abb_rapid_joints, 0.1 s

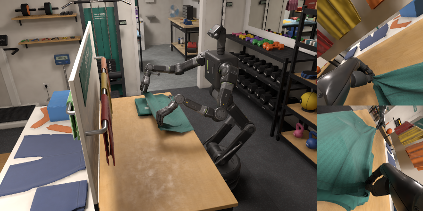R joints 50 39 -30 68 84 -74 -79, 588 -292 912, 31 1 -95, 17 98 7, 0, tips 15 38 125, 21 51 126, 8 51 126, -12 47 122, -27 49 110. L joints 27 32 -17 101 13 -71 35, 575 307 912, 24 1 -97, -94 -23 -24, 0, tips 14 -49 124, 22 -57 127, 3 -46 125, -12 -47 122, -28 -49 110. Torso joints 327. Base. Camera 871 1871 1837, -17 -88 -44, -98 20 -3
T_ROB_R: MoveAbsJ [49.5,39.3,-30.4,68.1,84.0,-74.5,-79.3], vmax, fine, tool0;
T_ROB_R: g_MoveTo 0.0;
T_ROB_R: Set_thumb [15.3,38.3,124.9];
T_ROB_R: Set_index [21.3,50.8,125.8];
T_ROB_R: Set_middle [8.3,50.6,125.8];
T_ROB_R: Set_ring [-12.4,47.3,122.0];
T_ROB_R: Set_little [-27.1,49.0,109.6];
T_ROB_L: MoveAbsJ [27.2,31.8,-16.7,101.2,13.3,-71.3,34.9], vmax, fine, tool0;
T_ROB_L: g_MoveTo 0.0;
T_ROB_L: Set_thumb [13.5,-49.1,123.6];
T_ROB_L: Set_index [22.2,-57.0,127.3];
T_ROB_L: Set_middle [3.4,-46.3,125.0];
T_ROB_L: Set_ring [-12.4,-47.0,121.9];
T_ROB_L: Set_little [-27.9,-49.5,109.5];
Set_torso [326.7];
Set_base [0.0,0.0,0.0];

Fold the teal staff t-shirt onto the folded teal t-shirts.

T_ROB_R: MoveAbsJ [49.3,39.5,-30.3,68.5,84.0,-74.4,-79.2], vmax, fine, tool0;
T_ROB_R: Set_thumb [21.8,83.0,97.6];
T_ROB_R: Set_index [18.5,25.2,112.6];
T_ROB_R: Set_middle [4.6,37.4,118.5];
T_ROB_R: Set_ring [-12.4,47.7,122.0];
T_ROB_R: Set_little [-27.5,49.4,109.5];
T_ROB_L: MoveAbsJ [27.0,31.8,-16.6,101.6,13.3,-71.4,35.0], vmax, fine, tool0;
T_ROB_L: Set_thumb [21.5,-90.2,97.3];
T_ROB_L: Set_index [18.9,-27.0,112.7];
T_ROB_L: Set_middle [5.1,-35.4,118.4];
T_ROB_L: Set_ring [-12.4,-46.9,121.9];
T_ROB_L: Set_little [-27.8,-49.4,109.5];
Set_base [1.8,-0.4,0.0];
